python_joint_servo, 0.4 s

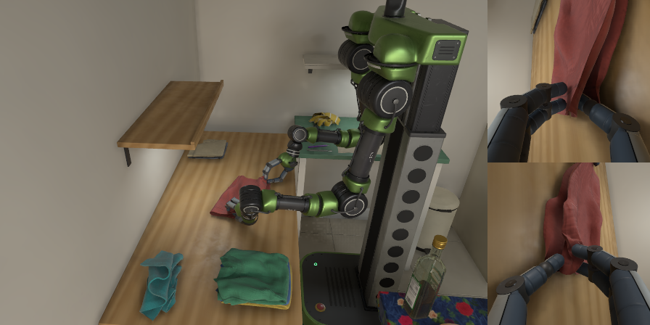R joints -12 -25 126 18 -85 -7, 417 -70 32, 73 46 -51, 57 0 82, 9, tips 0 -14 145, 12 12 146, -12 12 146. L joints 14 2 101 27 -104 -51, 545 170 36, 52 -72 -46, -50 18 -85, 5, tips 0 12 144, 12 -11 145, -12 -10 146. Torso joints 589. Base. Camera 395 1255 891, 8 -86 -51, -100 -9 -1
right.servo_j([-0.216, -0.437, 2.198, 0.315, -1.486, -0.125])
right.gripper.move(0.009)
right.move_thumb(0.000, -0.014, 0.145)
right.move_index(0.012, 0.012, 0.146)
right.move_middle(-0.012, 0.012, 0.146)
left.servo_j([0.249, 0.043, 1.756, 0.471, -1.808, -0.895])
left.gripper.move(0.005)
left.move_thumb(0.000, 0.012, 0.144)
left.move_index(0.012, -0.011, 0.145)
left.move_middle(-0.012, -0.010, 0.146)
torso.move(0.589)
base.move(0.000, 0.000, 0.000)

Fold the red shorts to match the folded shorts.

right.servo_j([-0.216, -0.437, 2.210, 0.314, -1.497, -0.121])
right.gripper.move(0.025)
right.move_thumb(0.000, -0.022, 0.145)
right.move_index(0.012, 0.020, 0.146)
right.move_middle(-0.012, 0.020, 0.146)
left.servo_j([0.251, 0.044, 1.765, 0.472, -1.819, -0.892])
left.gripper.move(0.021)
left.move_thumb(0.000, 0.020, 0.145)
left.move_index(0.012, -0.018, 0.146)
left.move_middle(-0.012, -0.019, 0.146)
